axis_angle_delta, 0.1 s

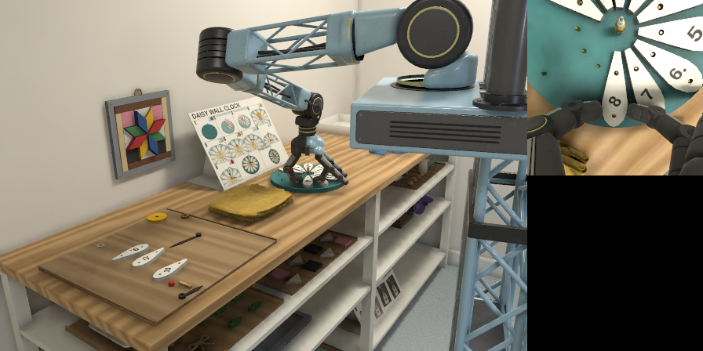R 468 -481 29, 1 -7 -100, -96 -28 1, 31, tips 0 -29 158, 30 126 156, 0 26 161, -30 126 156. Base. Camera 4 1023 583, 37 -87 -32, -93 -38 -3

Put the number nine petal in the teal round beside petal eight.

position: -0.1 0.0 0.4; gripper: 3.3; thumb: 0.0 -0.1 0.0; index: 0.0 0.0 0.1; middle: 0.0 0.1 0.0; ring: 0.0 -0.1 0.1
base: 0.0 0.0 0.0
